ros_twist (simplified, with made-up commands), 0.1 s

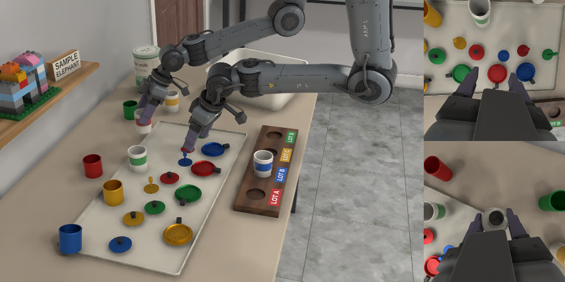R 552 -106 85, 47 18 -87, 36 -93 0, 54. L 360 80 119, 34 -15 -93, -41 -91 0, 69. Base. Camera 222 1244 830, 7 -85 -52, -100 -8 -1

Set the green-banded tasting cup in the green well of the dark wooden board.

right_twist: {linear: {x: -0.175, y: 0.121, z: 0.075}, angular: {x: -0.01, y: 0.00, z: 0.51}}
right_gripper: {position: 0.046}
left_twist: {linear: {x: 0.202, y: 0.007, z: -0.001}, angular: {x: 0.09, y: 0.13, z: -0.66}}
left_gripper: {position: 0.069}
cmd_vel: {linear: {x: 0.000, y: 0.000}, angular: {z: 0.00}}
